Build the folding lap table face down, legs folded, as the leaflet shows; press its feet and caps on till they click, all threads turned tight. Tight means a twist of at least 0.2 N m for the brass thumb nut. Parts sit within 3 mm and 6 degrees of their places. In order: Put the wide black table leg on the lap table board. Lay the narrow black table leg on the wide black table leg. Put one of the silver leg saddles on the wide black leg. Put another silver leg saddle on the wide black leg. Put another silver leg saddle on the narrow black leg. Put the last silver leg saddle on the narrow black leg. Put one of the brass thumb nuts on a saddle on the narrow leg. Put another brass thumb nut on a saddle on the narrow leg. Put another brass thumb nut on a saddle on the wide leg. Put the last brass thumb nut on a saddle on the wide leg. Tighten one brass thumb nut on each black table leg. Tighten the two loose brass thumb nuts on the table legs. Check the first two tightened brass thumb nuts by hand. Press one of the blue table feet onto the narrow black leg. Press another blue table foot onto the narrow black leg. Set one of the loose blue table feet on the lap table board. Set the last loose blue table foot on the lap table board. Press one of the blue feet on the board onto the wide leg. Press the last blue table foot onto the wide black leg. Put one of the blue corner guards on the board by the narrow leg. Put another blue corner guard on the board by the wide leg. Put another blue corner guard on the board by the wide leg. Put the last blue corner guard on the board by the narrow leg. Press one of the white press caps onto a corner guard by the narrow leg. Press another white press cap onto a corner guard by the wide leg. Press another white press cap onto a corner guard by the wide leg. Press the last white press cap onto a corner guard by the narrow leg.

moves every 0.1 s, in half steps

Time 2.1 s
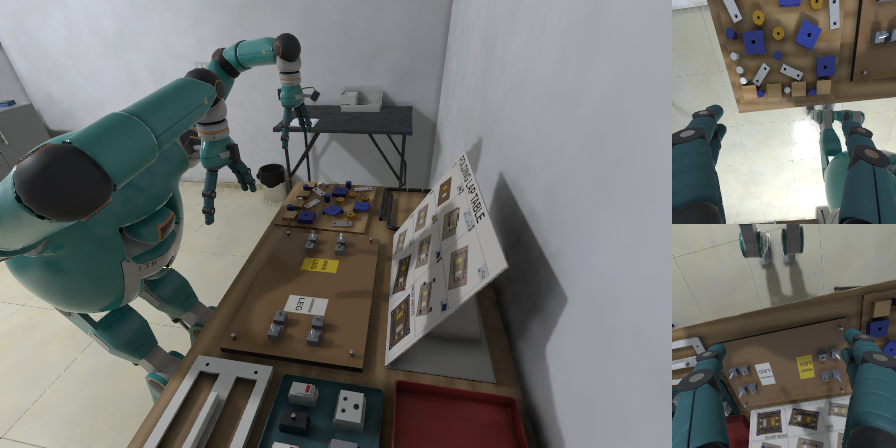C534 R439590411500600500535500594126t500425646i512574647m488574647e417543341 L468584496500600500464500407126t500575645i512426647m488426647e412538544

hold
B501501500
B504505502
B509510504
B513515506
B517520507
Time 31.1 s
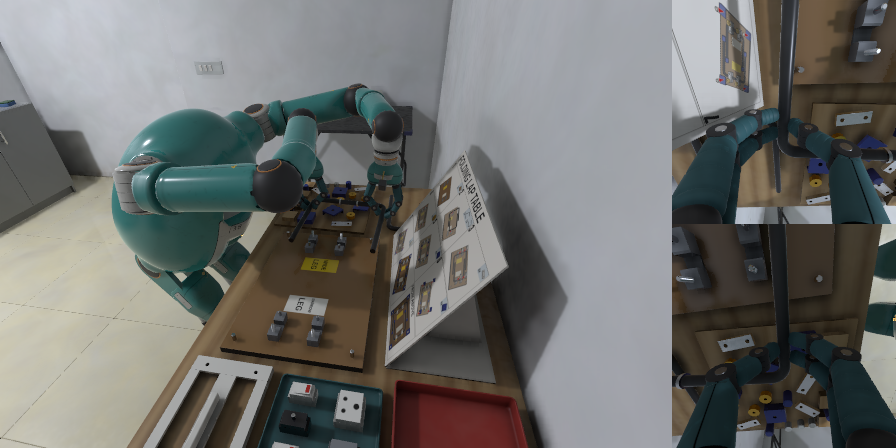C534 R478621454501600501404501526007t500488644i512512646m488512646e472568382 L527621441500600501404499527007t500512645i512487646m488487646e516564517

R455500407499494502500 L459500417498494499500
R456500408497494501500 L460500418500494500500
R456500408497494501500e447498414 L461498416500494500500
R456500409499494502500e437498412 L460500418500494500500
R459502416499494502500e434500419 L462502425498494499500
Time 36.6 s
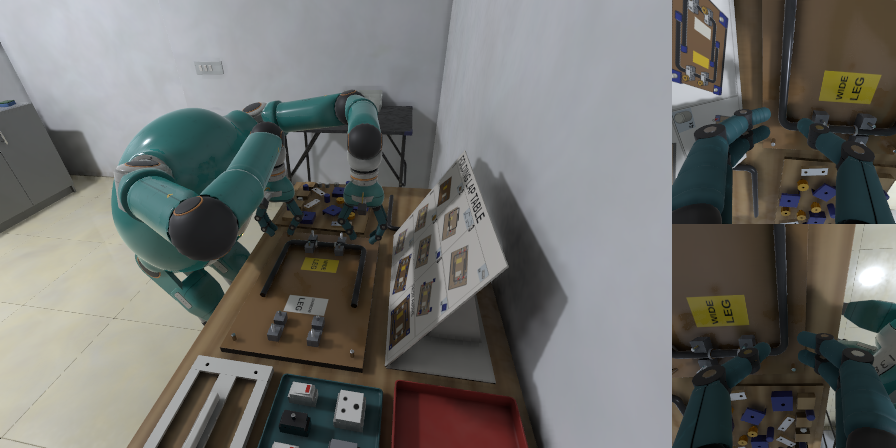C534 R463618423500600500402500519030t500476645i512522646m488523646e450568349 L512619413500600500402500518030t500524646i512477646m488477646e510562488

hold
hold
B501500504
B502500514
B504500528
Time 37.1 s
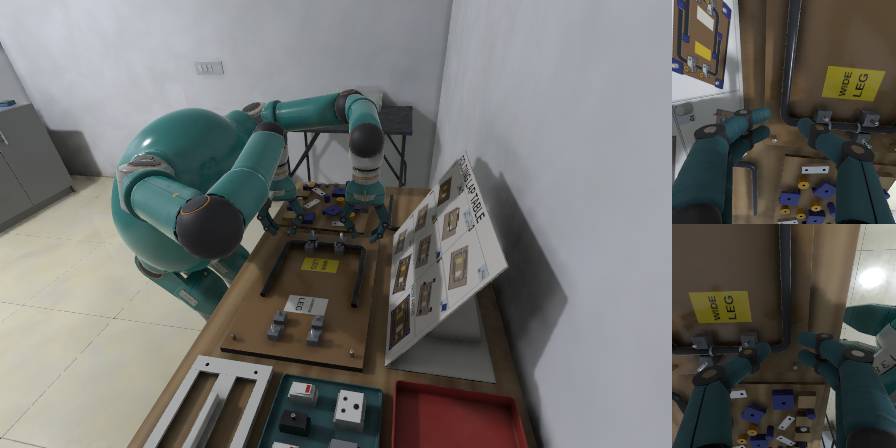C534 R465618424500600500401500517030t500476645i512522646m488523646e453568350 L514619416500600500401500516030t500524646i512477646m488477646e510562490

B506500542
B508500554
B509500564
B509500570
B510500573
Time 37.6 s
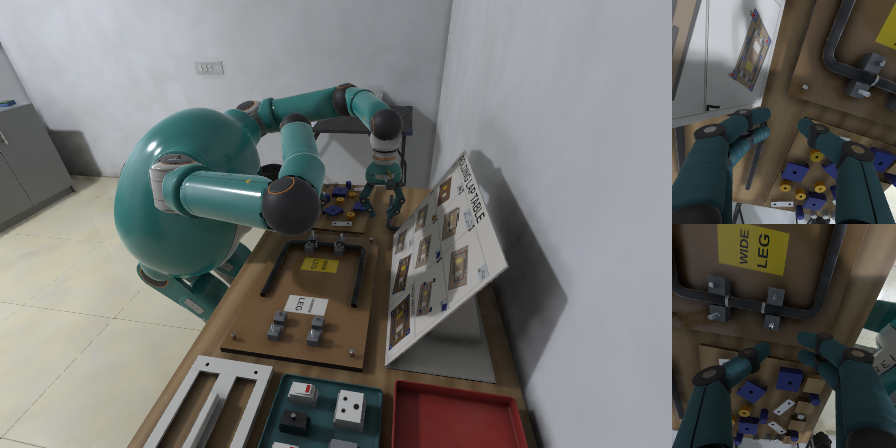C534 R478618440500600500400500494030t500476645i512523646m488523646e480568364 L528619443500600500400500493030t500524646i512477646m488477646e508562512

B510501572
B509501568
B508500561
B507500551
B505500539
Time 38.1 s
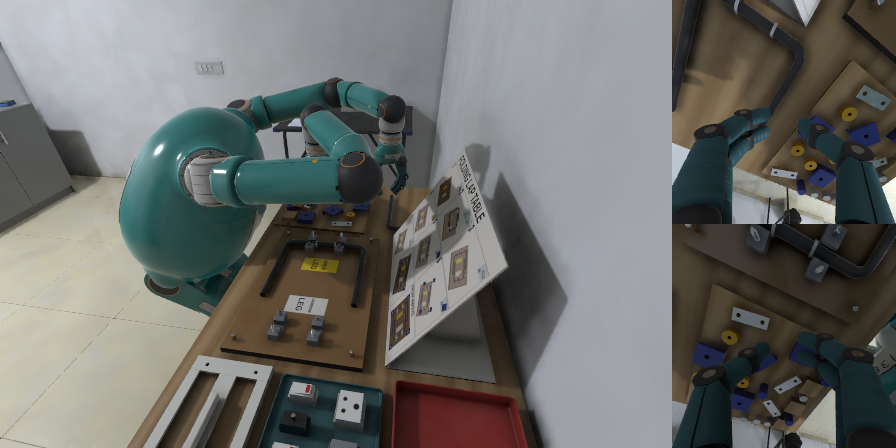C534 R487618459500600500404500472030t500476645i512523646m488523646e508568386 L535619473500600500404500471030t500524646i512477646m488477646e499562537

B503500525
B502500511
hold
hold
hold
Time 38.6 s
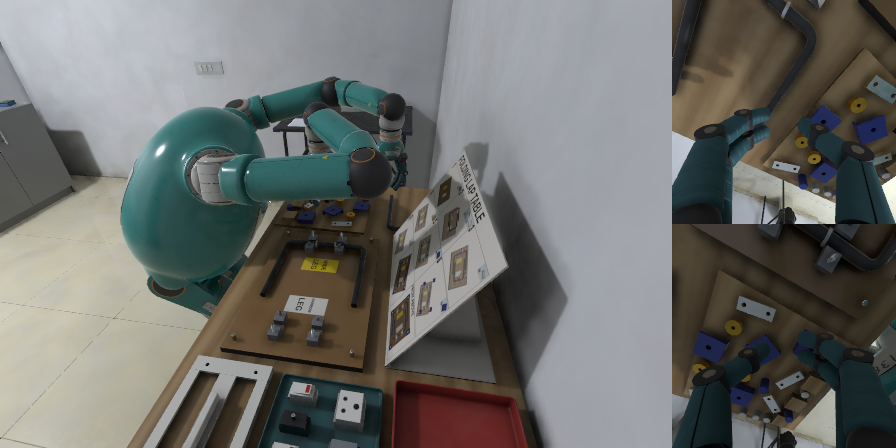C534 R488618461500600500405500469030t500476645i512522646m488523646e513568391 L535619477500600500405500468030t500524646i512477646m488477646e497562541

hold
R511480501500502500500 L498482510500504500500
R528462502500504500500 L495468524500510500500
R557468504500510500500 L492478551500522500500
R586488509500514500500 L488502574500532500500
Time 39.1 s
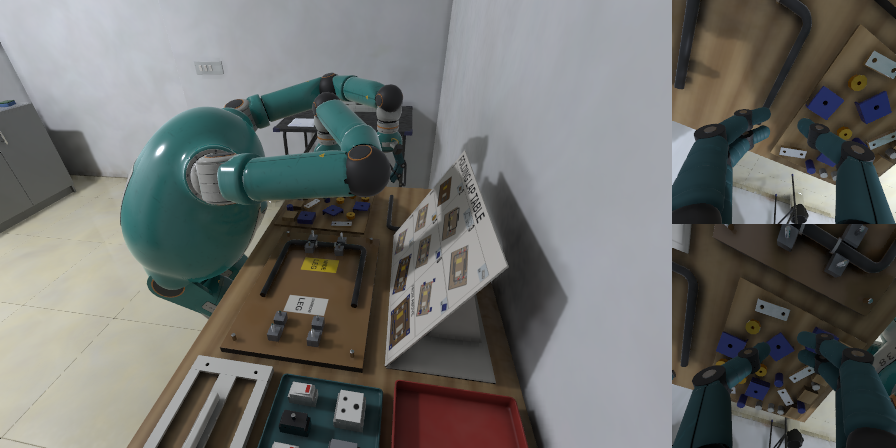C534 R497613462500600500403500474030t500476645i512523646m488523646e512566390 L534615485500600500402500479030t500524646i512477646m488477646e496560547

R606502509500518500500 L487518582500536500500
R610508509500518500500e501508498 L487524577500534500500
R611510507501518498500 L490520561500526500500
R612510505499520497500 L492512541499518502500
R612510501499520497500 L497506521
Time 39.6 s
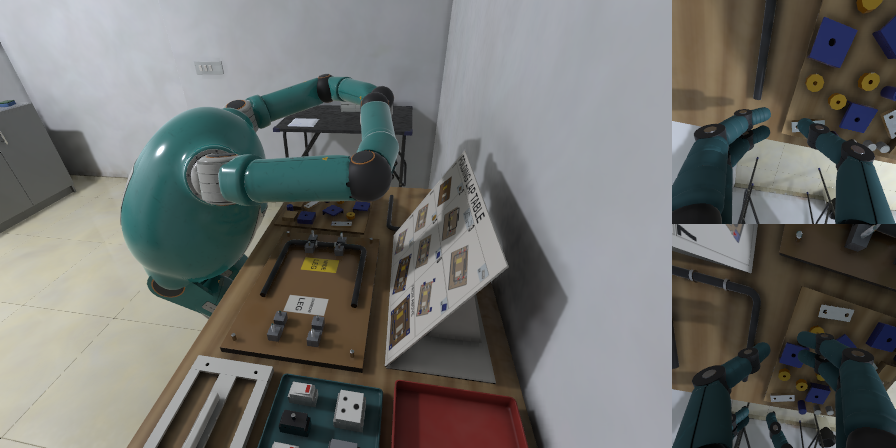C534 R527615463499600500400499491030t500476645i512523646m488523646e513569390 L531619501500600499400500504030t500524646i512477646m488477646e491563564

R612510501501518498500 L498504504502504501500
R611510498501518498500 L504500482
R611512498501518498500e511502538 L507500461500504500500
R612512496501518498500e510498542 L509502438500508500500
R613510494501520498500 L512502420500510500500
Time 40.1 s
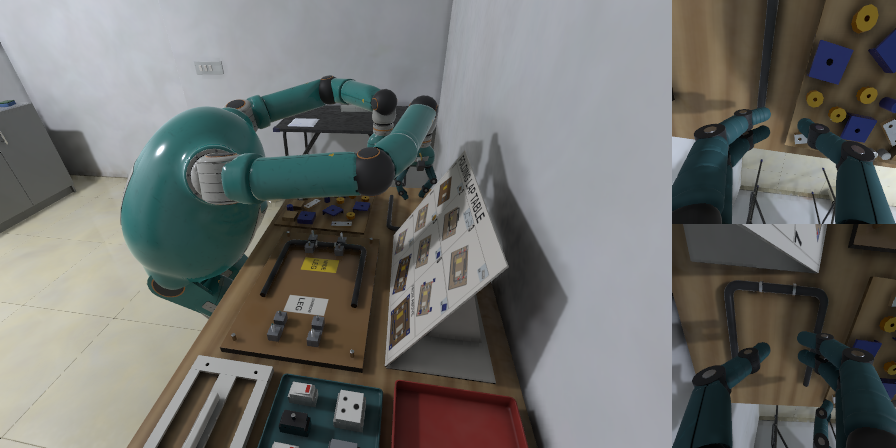C534 R556618462499600500400499508030t500476645i512523646m488523646e515571399 L533620491500600500400500508030t500524646i512477646m488477646e494564557

R609510493499518497500 L515502410500512500500
R604510495499516497500 L515500410498512499500
R578506498500514496500 L512500415498512499500
R551504499500508496500 L510502425500510500500
R526502501499504497500 L508500444501506498500
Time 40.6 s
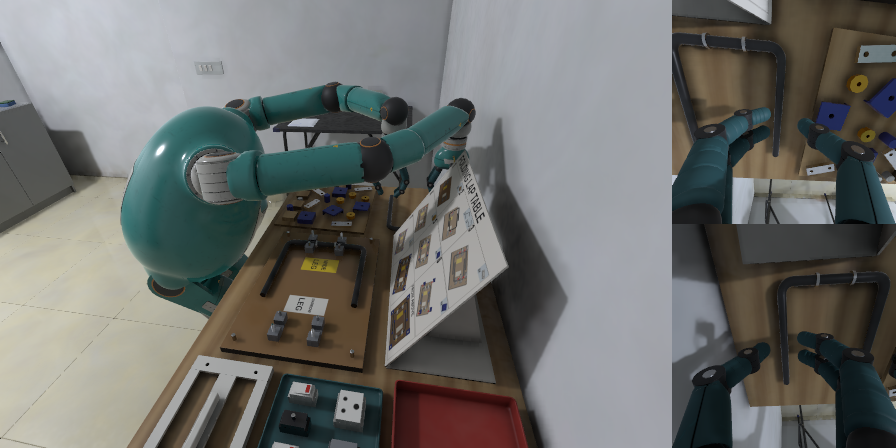C534 R577620460499600500402499520030t500476645i512523646m488523646e517571416 L536620469499600500402499518030t500524646i512477646m488477646e498565535

R508500502 L505500465499504497500
L503500484
hold
hold
hold
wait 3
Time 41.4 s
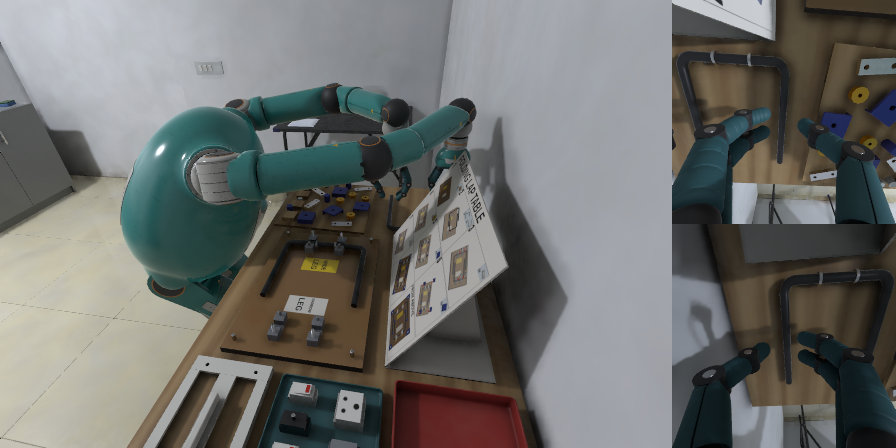C534 R577620460500600500402500520030t500476645i512523646m488523646e517571417 L537620466500600500402500520030t500524646i512477646m488477646e498565530

R498500499
hold
hold
hold
R501520498 L501522498
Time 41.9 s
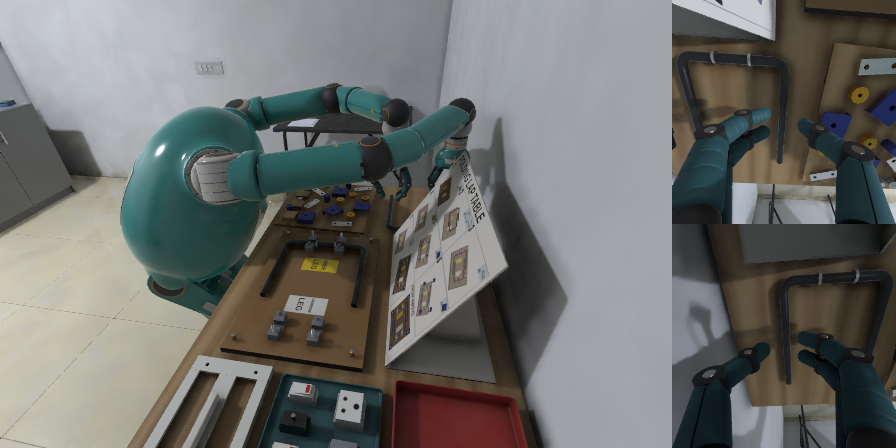C534 R577620460500600500402500520030t500476645i512523646m488523646e517571417 L537620466500600500402500519030t500524646i512477646m488477646e498565530

R499542497 L501542494
R499556497 L501558494
R498556499 L502558495500502500500
R498552499 L500554496
R498544499e498516490 L502544496
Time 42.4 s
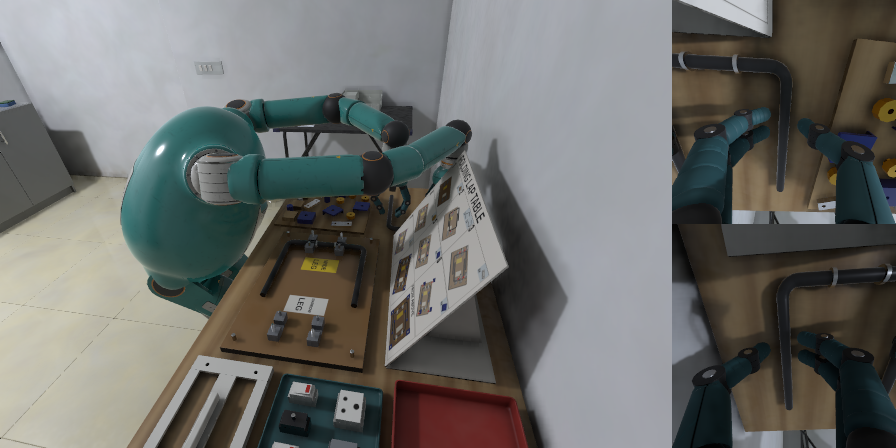C534 R577634460500600500402500520030t500476645i512523646m488523646e518578414 L537635464500600500402500520030t500524646i512477646m488477646e499573529

R500534500 L500534500e501508498
R500526500 L500526500e501506498
R499514502 L500514500
R500506500
hold
Ri500501501 Li500499501
Rt500503501i500497501m500497501 L500508500t500496501i500503501m500503501
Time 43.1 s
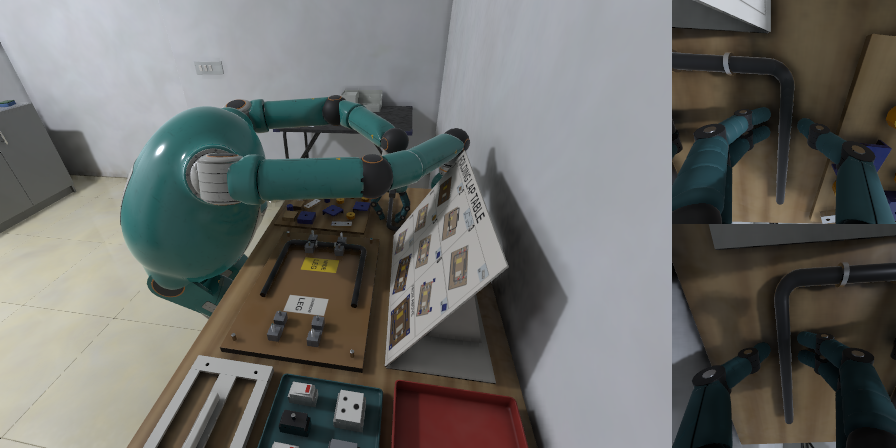C534 R577638460500600500402500520030t500476645i512523646m488523646e518580414 L537638464500600500402500520030t500524645i512477646m488477646e499574529

Rt500504500i500496500m500496500 L500506500t500496500i500504500m500504500
Rt500504500i500495500m500495500 L499504502t500495500i500505500
R503504499t500505500i500495500m500495500 L499504502t500494500i500505500m500505500
Rt500505500i500495500m500495500 Lt500494500i500505500m500505500
Ri500495500m500495500 Lt500494500i500505500
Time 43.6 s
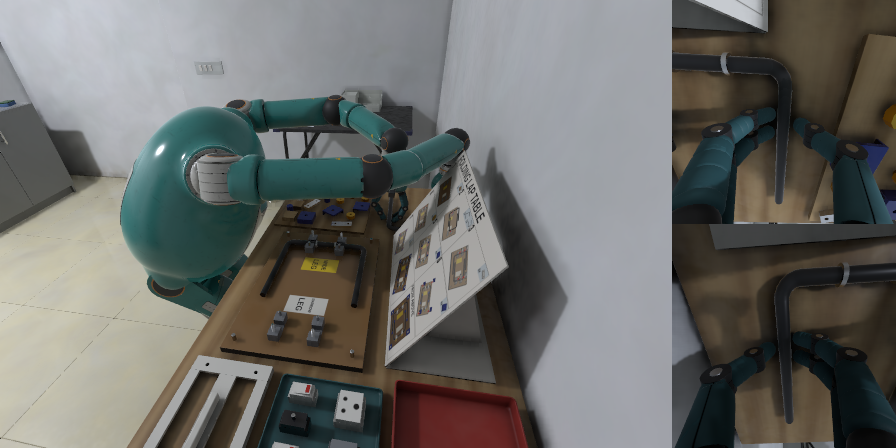C534 R577638460500600500402500520017t500483645i512517647m488517647e518580414 L536638464500600500402500521018t500518646i512484647m488483647e499574529

Rt500505500i500495500m500495500 Lt500494499i500505500m500505500
Rt500505500i500495500m500495500 Lt500494499i500505500m500505500
Ri500495500m500499500 Lt500494500i500501500m500505500
Rt500501500i500499500m500499500 Lt500499500i500499500m500502500
Rt500508496i500493497m500493497 L500504500t500492496i500507497m500506497
Rt500517492i500487494m500486494 Lt500484492i500515494m500513494
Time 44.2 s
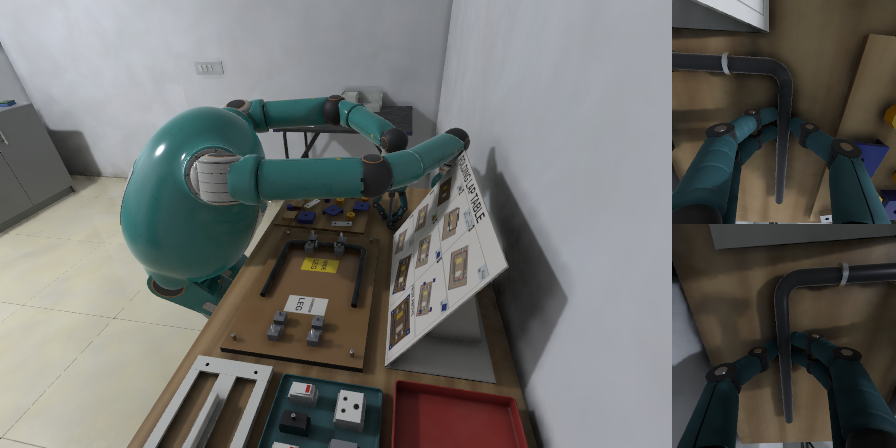C534 R577638460500600500402500520011t500487645i512514647m488514647e518580414 L537638464500600499402500520010t500514646i512486647m488486647e499574529

Rt500522488i500482492m500481492 Lt500477488i500519492m500518492
Lt500479489
Lt500479489
R501500498 L500500500
R501488498 L500488500
R501472498 L500472500
R500456500 L500456500
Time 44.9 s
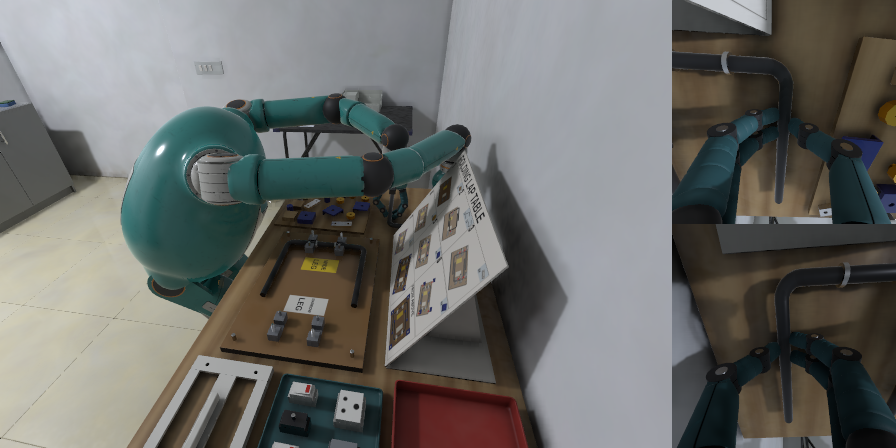C534 R577634459500600500402500520007t500488644i512513646m488513646e518579414 L537634464500600499402500520007t500512645i512488646m488488646e499573529

R500448500 L498448499
R500446500 L500446500
R500448500 L500448500
R500460500 L500460500
R502472501 L500470500
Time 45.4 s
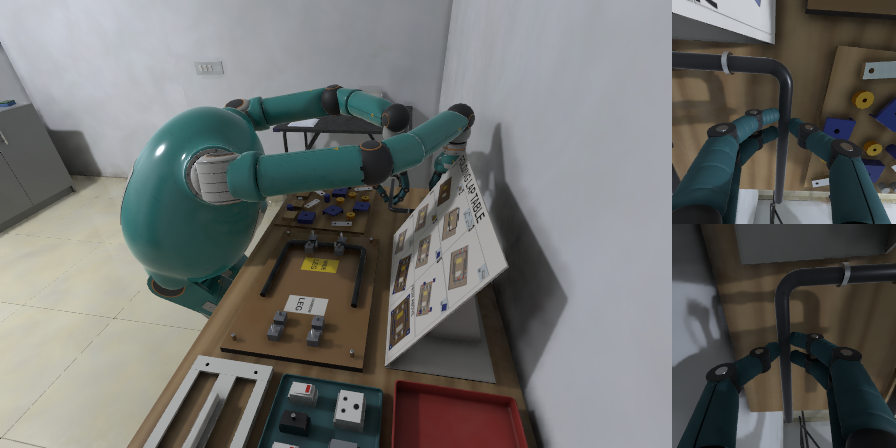C534 R577622459500600500402500521007t500488644i512513646m488513646e517573415 L537622464500600500402500520007t500512645i512488646m488488646e498566529

R500486500
L500496500
R500500500
hold
R497500503 L496498500
R476500504 L474498504
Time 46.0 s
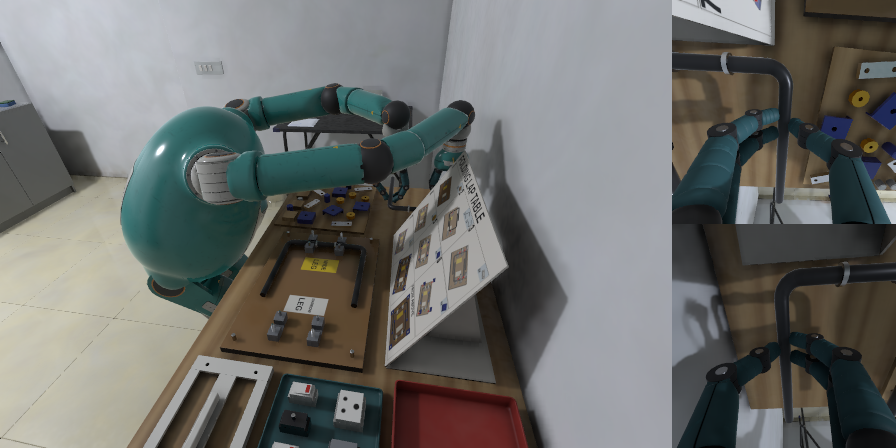C534 R576621460500600500402500520007t500488644i512513646m488513646e517572415 L536621465500600500402500520007t500512645i512488646m488488646e498565529

R450500508 L450498508
R426500512e494502440 L428500513
R409500516e494498445 L411500517
R400500516e491498448 L404500518
R399498518 L402498517
